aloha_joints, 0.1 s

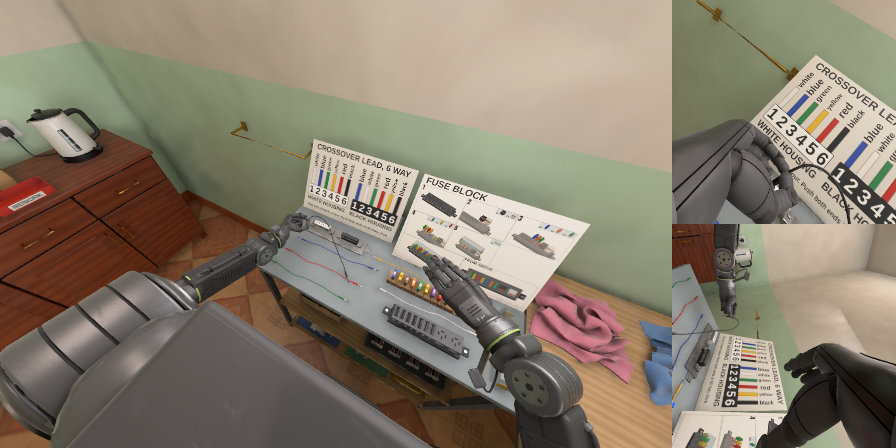R joints -10 25 -15 135 50 -41 -62, 418 -64 243, 73 27 -63, 11 86 49, 81, tips 13 -10 103, 18 89 104, 3 90 105, -11 90 102, -24 88 86. L joints -11 44 -11 88 50 8 78, 516 360 113, 70 -68 -23, -68 -73 6, 0, tips 14 -33 90, 16 -45 92, 6 -37 55, -8 -35 48, -18 -35 44. Torso joints 834. Base. Head 29 50. Camera 119 39 700, 56 31 -77, 48 -88 0
[-0.185, 0.775, -0.199, 1.529, 0.869, 0.132, 1.359, 0.00, 0.014, -0.033, 0.090, 0.016, -0.045, 0.092, 0.006, -0.037, 0.055, -0.008, -0.035, 0.048, -0.018, -0.035, 0.044, -0.181, 0.438, -0.263, 2.364, 0.866, -0.724, -1.075, 1.00, 0.013, -0.010, 0.103, 0.018, 0.089, 0.104, 0.003, 0.090, 0.105, -0.011, 0.090, 0.102, -0.024, 0.088, 0.086, 0.834, 0.000, 0.000, 0.000, 0.504, 0.873]

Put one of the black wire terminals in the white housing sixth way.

[-0.094, 0.422, 0.065, 1.440, 0.855, -0.005, 1.264, 0.00, 0.018, -0.053, 0.075, 0.020, -0.026, 0.077, 0.006, -0.037, 0.054, -0.008, -0.035, 0.048, -0.018, -0.035, 0.044, -0.181, 0.439, -0.262, 2.363, 0.868, -0.722, -1.076, 1.00, 0.013, -0.010, 0.103, 0.018, 0.089, 0.104, 0.003, 0.090, 0.105, -0.011, 0.090, 0.102, -0.024, 0.088, 0.086, 0.834, 0.000, 0.000, 0.000, 0.503, 0.873]
